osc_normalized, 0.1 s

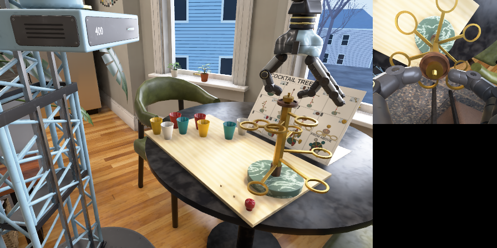R 661 122 308, 0 0 -100, 93 -37 0, 40, tips 0 -33 158, 30 123 158, 0 30 160, -30 121 160. Base. Camera 452 -563 513, -11 91 -41, 99 12 -1

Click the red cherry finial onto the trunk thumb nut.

[0.000, 0.000, 0.038, 0.000, 0.000, 0.000, 0.48, 0.000, 0.000, 0.000, 0.000, 0.000, 0.000, 0.000, 0.000, 0.000, 0.000, 0.004, -0.008, 0.000, 0.000, 0.000]
